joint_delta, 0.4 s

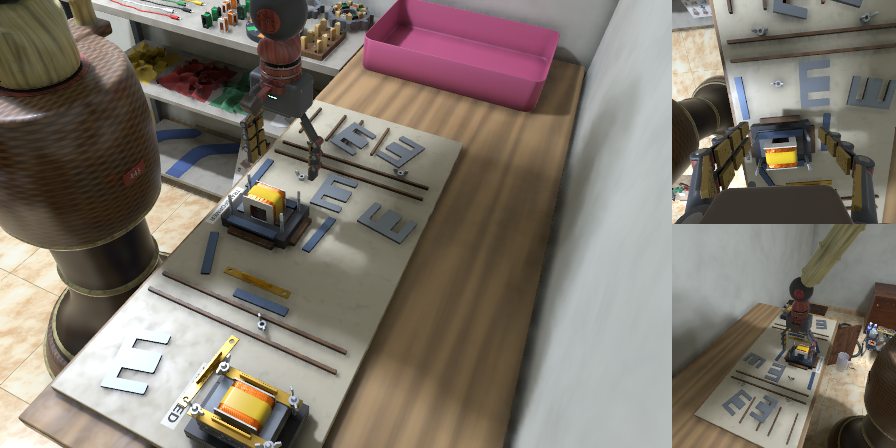R joints -7 13 35 101 0 31 -80, 520 65 117, 0 0 -100, 100 -5 0, 106. Torso joints 260. Base. Camera 875 -547 692, -26 64 -72, 91 41 4

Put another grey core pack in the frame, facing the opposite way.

R509611452357502575535500 B500500500
